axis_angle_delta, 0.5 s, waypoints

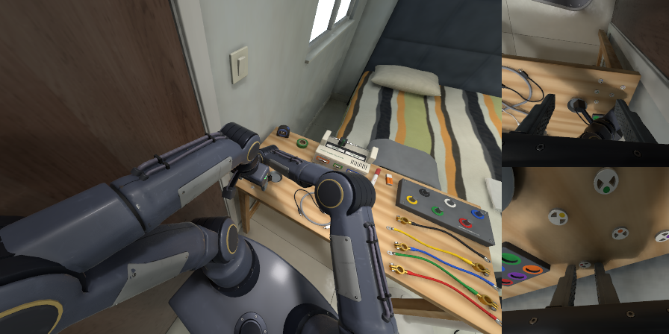R 444 379 16, 20 54 -82, -94 34 0, 23. L 264 230 212, 26 3 -97, -14 99 0, 76. Camera 30 49 665, 48 39 -79, 63 -78 0

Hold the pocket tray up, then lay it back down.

right position: -0.1 0.0 0.0; gripper: 1.3
